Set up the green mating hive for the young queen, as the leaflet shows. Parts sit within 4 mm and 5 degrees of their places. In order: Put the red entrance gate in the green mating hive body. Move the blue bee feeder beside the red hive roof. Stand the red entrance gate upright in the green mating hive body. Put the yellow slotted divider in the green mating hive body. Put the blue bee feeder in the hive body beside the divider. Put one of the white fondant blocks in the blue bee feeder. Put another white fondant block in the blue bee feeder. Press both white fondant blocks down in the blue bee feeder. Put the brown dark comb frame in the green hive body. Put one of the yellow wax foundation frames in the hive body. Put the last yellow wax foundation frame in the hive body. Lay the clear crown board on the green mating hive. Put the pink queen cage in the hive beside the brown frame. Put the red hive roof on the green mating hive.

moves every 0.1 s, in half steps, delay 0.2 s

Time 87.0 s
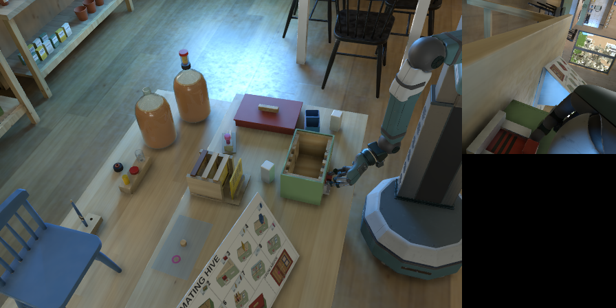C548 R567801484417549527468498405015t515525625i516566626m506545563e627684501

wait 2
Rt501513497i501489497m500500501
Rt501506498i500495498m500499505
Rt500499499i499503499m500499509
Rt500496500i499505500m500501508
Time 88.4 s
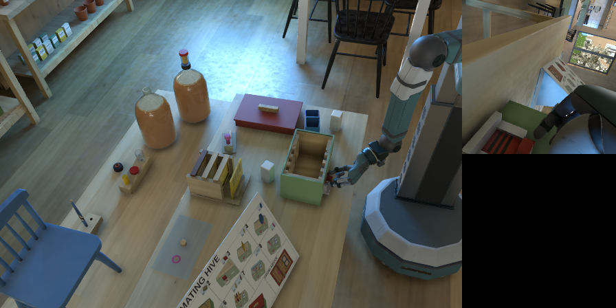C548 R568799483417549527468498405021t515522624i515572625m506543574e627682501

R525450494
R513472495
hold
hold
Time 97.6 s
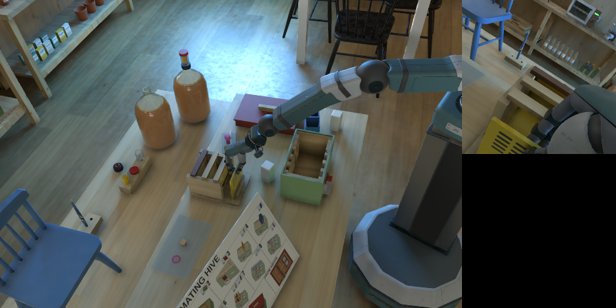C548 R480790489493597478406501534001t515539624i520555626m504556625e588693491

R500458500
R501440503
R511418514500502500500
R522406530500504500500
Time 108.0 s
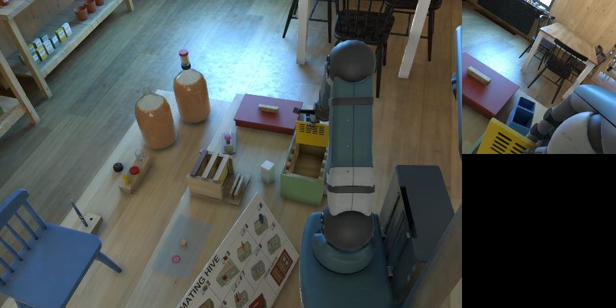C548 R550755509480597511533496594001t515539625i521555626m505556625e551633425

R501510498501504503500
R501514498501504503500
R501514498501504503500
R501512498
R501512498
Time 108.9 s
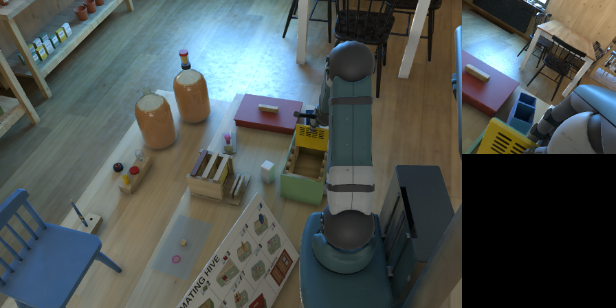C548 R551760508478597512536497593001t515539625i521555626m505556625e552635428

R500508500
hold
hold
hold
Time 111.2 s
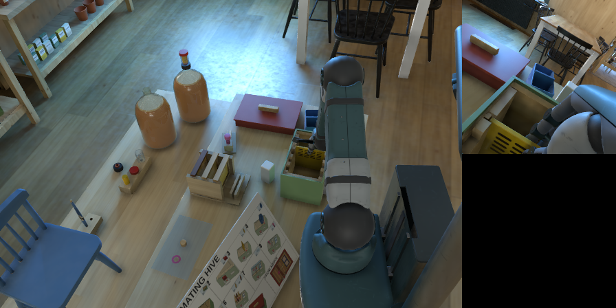C548 R551788508478597512536496593002t515538625i521555626m504556625e553656445

Rt500494500i500507500m500506500
Rt500496500i500504500m500503500
hold
R500498500
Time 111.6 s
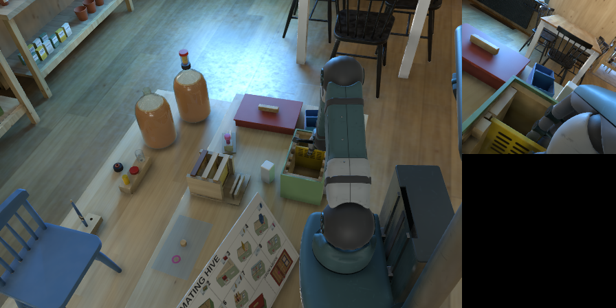C548 R551788508478597512536497593013t515533625i521561626m504561625e553656445

R500490500
R500480500t500496500i500505500m500505500
R500466500t500495500i500506500m500506500
R499452506498498499500m500505500
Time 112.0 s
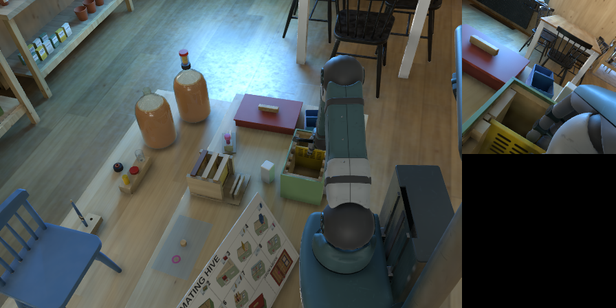C548 R551787508478597512536496593015t515532625i521562626m504562625e553655444

R502446529497494497500
R506448558497490492500
R512468585496488489500
R515490602495486487500
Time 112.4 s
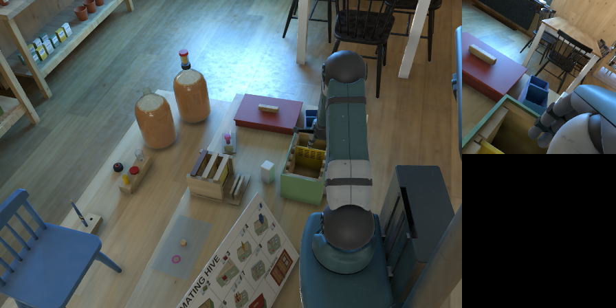C548 R551777512480597510534497594025t515527625i521567626m504567625e552649440

R514502608495484487500
R516504609495484487500
R518504609495484487500
R520506606495482487500
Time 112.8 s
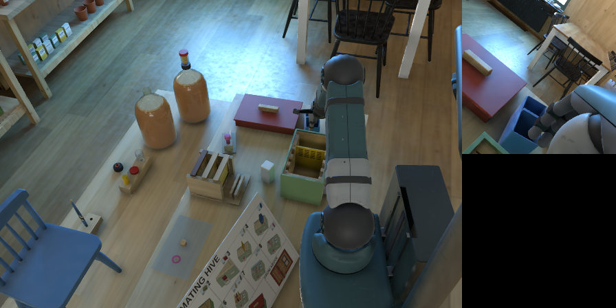C548 R554775533488599505523498597026t515527625i521567626m504567625e553654444

R518522594497484488500
R515536577498488490500
R510530546
hold
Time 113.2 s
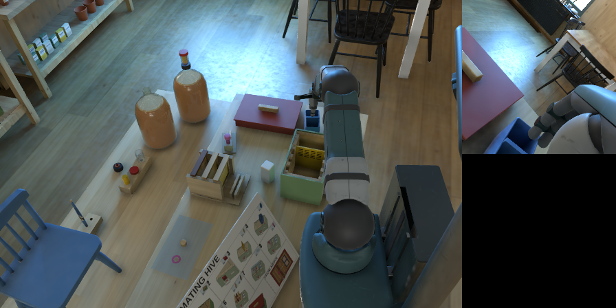C548 R558778553497600500512501599026t515527625i521568626m504567625e554671452

R502500501503500499500
hold
R500506500
R500528500
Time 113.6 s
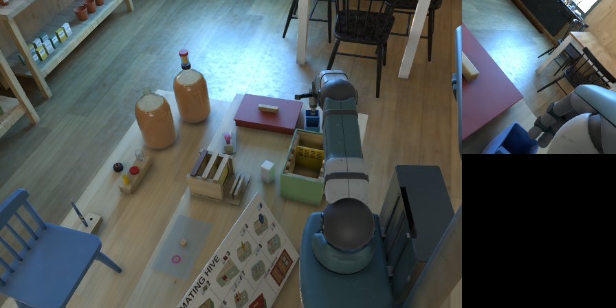C548 R559780557498600500510500599026t515527625i521568626m504567625e554680454

R502548496
R502550496503500499500
R500536500
R500524500
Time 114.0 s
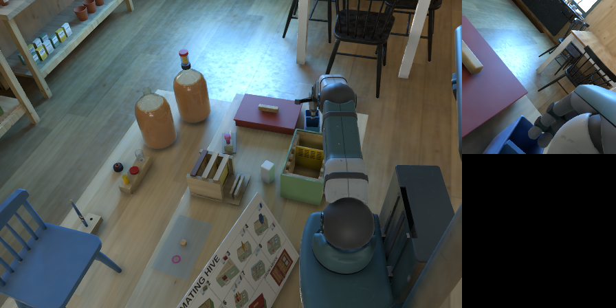C548 R559787556498600500510500599026t515527625i521568626m504567625e554683455

R499518497500500500500
hold
R500504500
hold
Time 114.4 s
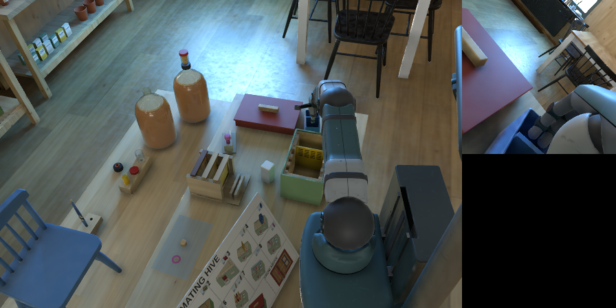C548 R559792556499600501510499599026t515527625i521568626m504567625e555688455

R500500500
Rt500507500i500493500m500495500
hold
Rt500507499i500493499m500495500
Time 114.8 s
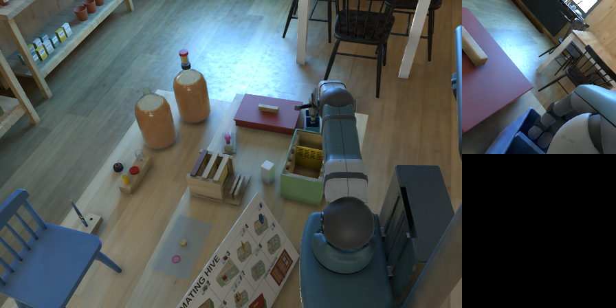C548 R559792557499600501510499599025t515527625i521567626m504567625e555688456

Rt500506499i500492499m500495500
Rt500505500m500495500
Ri500495500m500495500
Rt500503500i500495500m500495500
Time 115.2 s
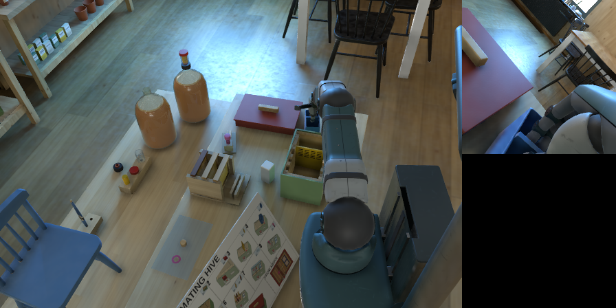C548 R559792557499600501510499599009t515535624i521558625m504561625e555688456

Rt500499500i500501500m500495500
Ri500501500m500495500
Rt500503499i500497499m500499499
Rt501511497i500492498m500499499
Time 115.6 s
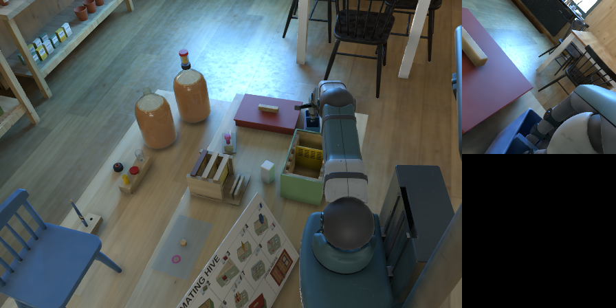C548 R559792557499600501510499599004t515536625i521555626m504555626e555688456

Rt502518494i499488496m500497498
Rt502520492i499487495m500495497
Rt502519493
R500498500m500494497
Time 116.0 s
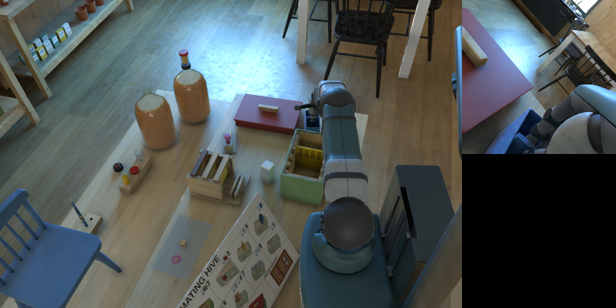C548 R559792557499600501510499599001t515538624i521554626m504555625e555688456

R500490500
R500480500
R501464498
R502448496
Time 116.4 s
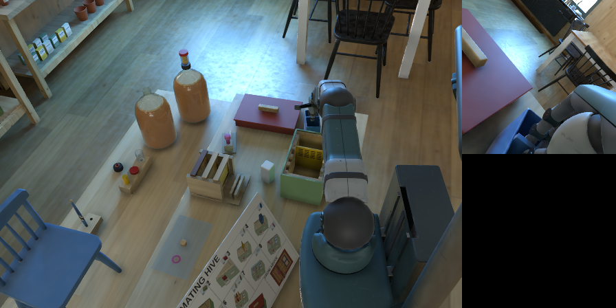C548 R559791557499600501510499599001t515538624i522553626m503555625e555688455

R502428492
R504412486
R506400478
R507394475498502499500
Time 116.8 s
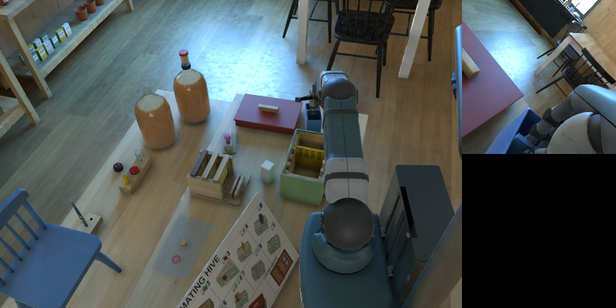C548 R559779555499600501510499599001t515538624i522553626m503555625e555679454

R506392472
R506392472
R506394472500502500500
R505402474
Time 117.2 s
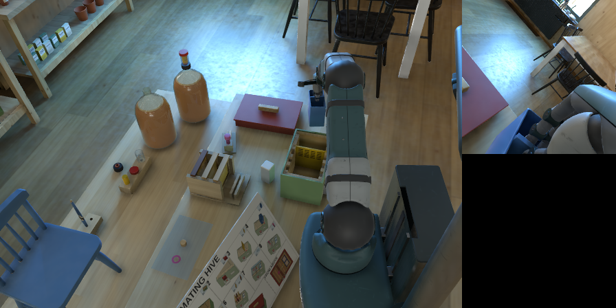C548 R561758550499600501511499599001t515538624i522553626m503555625e555661447

R503436484
hold
hold
hold
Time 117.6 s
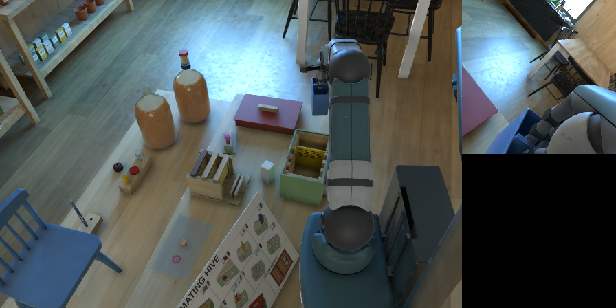C548 R562741546499600501512499599001t515538624i522553626m503555625e554648439

R517506457499504502500i498487494
R533514414500508500500
R540516393502510501500
R537518391502512501500
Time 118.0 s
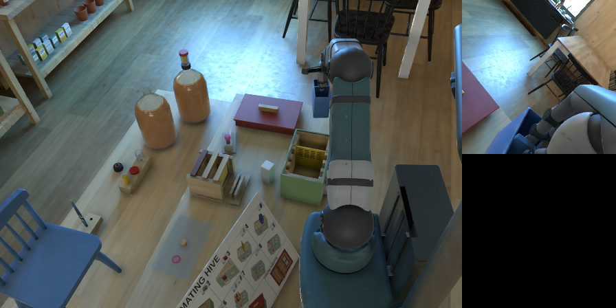C548 R564743541499600501514499599001t515538624i522553625m503555625e555646438

R533520394499512502500
R530520401499510502500
R521512435500506500500
R508504473
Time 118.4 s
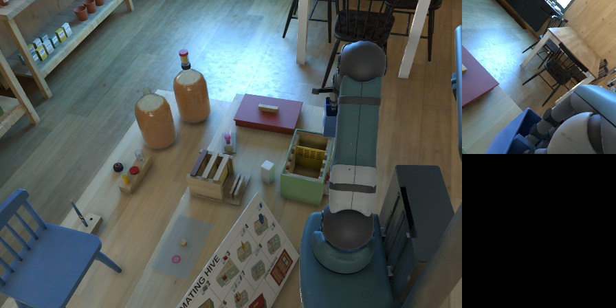C548 R571747519498600502522498598001t515538624i522553625m503555625e557635427

hold
R501500503
hold
hold
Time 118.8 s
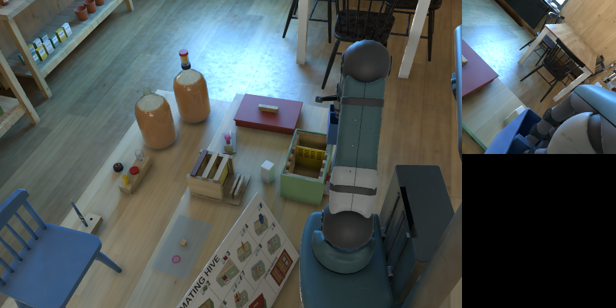C548 R572748513498600503523498597001t515538624i522553625m503555625e558632423

hold
R502498501
hold
hold
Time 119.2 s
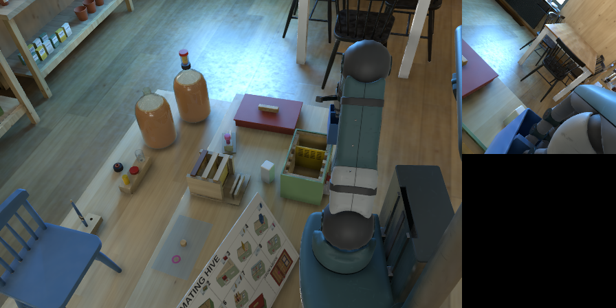C548 R572748513498600502523498597001t515538624i522553625m503555625e558632423

hold
B500500501
B496500509
B489500524
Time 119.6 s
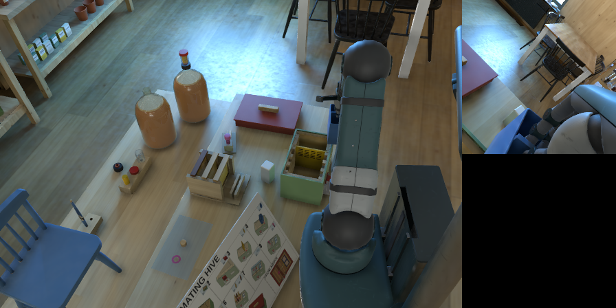C548 R573748513498600502523498597001t515538624i522553625m503555625e558632423

R501500498 B481499541
R501500498 B474499556
B469498565
B467498571
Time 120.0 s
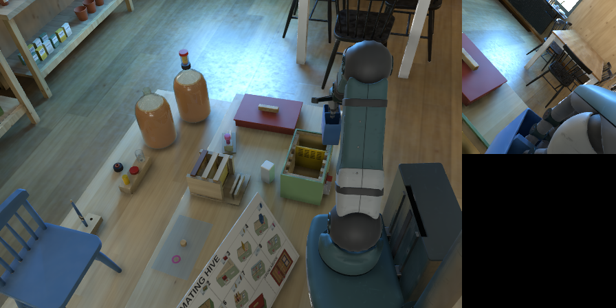C548 R566748513498600502515498599001t515538624i522553625m503555625e559632423

R500500500 B467498572
B469498567
B472498559
B478499546
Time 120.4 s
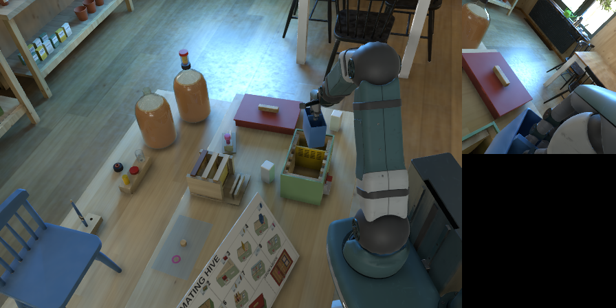C548 R551748511497600502495498600001t515538624i522553625m503555625e562632421

B486499530
R500498500 B494500513
B496500506
R500498500 B491500508
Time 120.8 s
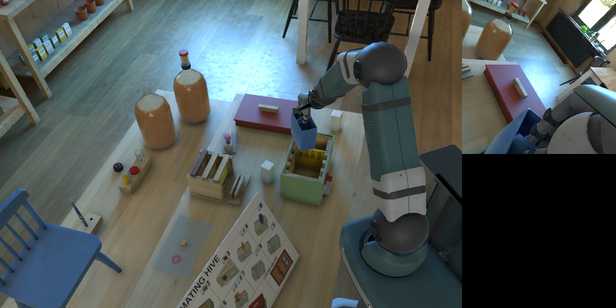C548 R542748509497600501483498599001t515538624i522553625m503555625e564632420

R502500501 B483499516
B475499523
R502500501 B468499528
B461499533
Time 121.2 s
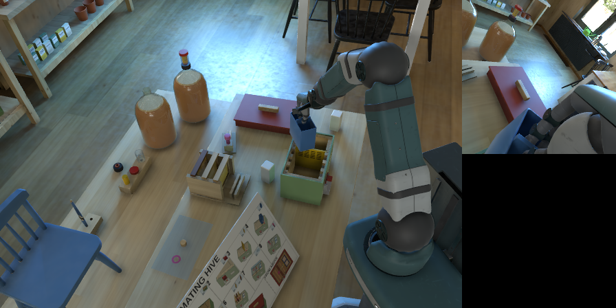C548 R542748508497600501480498598001t515538624i522553625m503555625e566632421

B455498540
B449498546
R500500500t504519493i498486494m501494497 B444497550
B440497554
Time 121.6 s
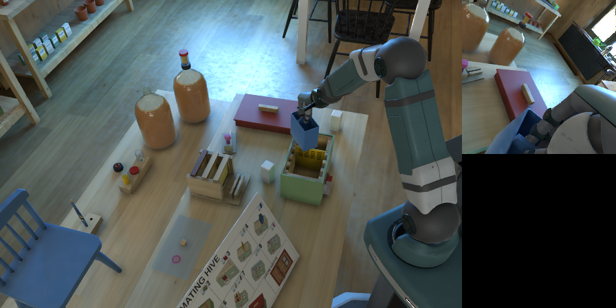C548 R543748509497600501470498595001t515538624i522553625m503555625e576632424

B436496558
B431496561
R500498500 B428496564
B426495566
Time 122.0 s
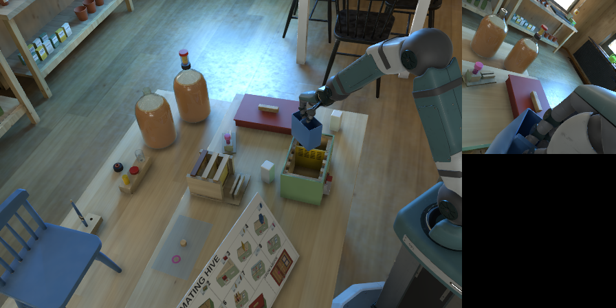C548 R545748509497600501455498589001t515538624i522553625m504555625e591632430

B425495569
B424495569
B424495567
B425495568
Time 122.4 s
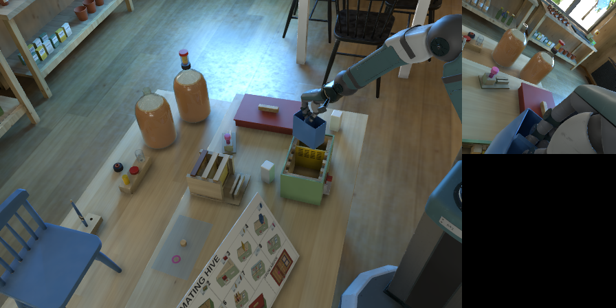C548 R548747510497600500438498579001t515538624i521553625m504555625e608632441

B426495567
B428495564
B430495562
B434496558
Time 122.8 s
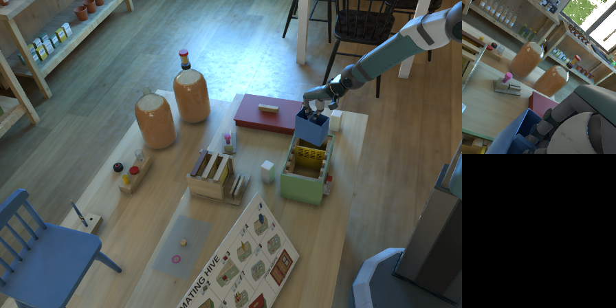C548 R550747512497600499424498565001t515538624i521553625m504555625e622632456

B438496554
R498500499 B443497550
B449497546
B455497539
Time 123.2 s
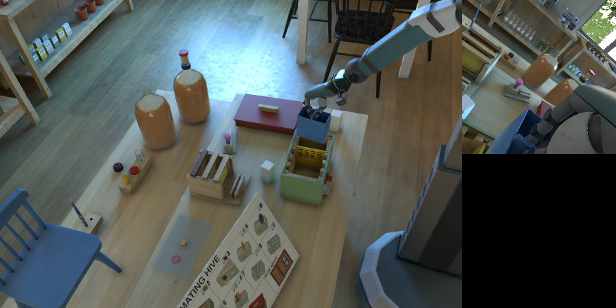C548 R552748514497600499414498551001t515538624i521553625m504555625e633632472

B461498533
B467498525
R500500500 B474499519
B481499513
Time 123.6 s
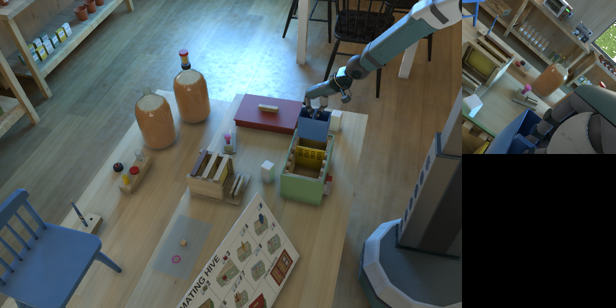C548 R553748515497600498409498541001t515538624i521553625m504555625e638632483

R500500500 B488499507
hold
hold
hold
